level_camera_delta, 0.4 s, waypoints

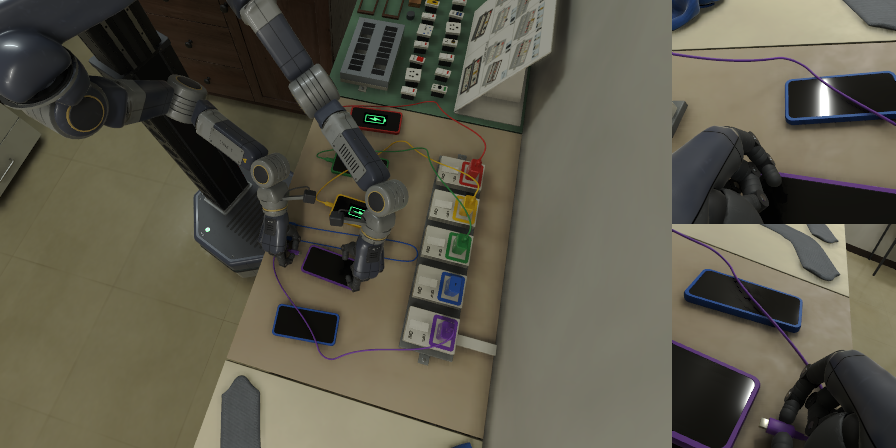R -142 915 274, 29 95 -13, -37 -2 -93, 2, tips 18 35 106, 19 57 108, 7 46 62, -10 43 56, -22 42 51. L -10 882 225, -44 89 9, -15 -18 97, 21, tips 16 -22 107, 17 -72 108, 7 -44 74, -10 -41 66, -21 -39 59. Base. Camera 920, -4 93 36, 100 4 0

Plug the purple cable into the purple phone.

R500500500500500500498t501509495i501491495m500500500r500500500l500500500 L500500500500500500499t500500500i500500500m500500500r500500500l500500500 B500500500
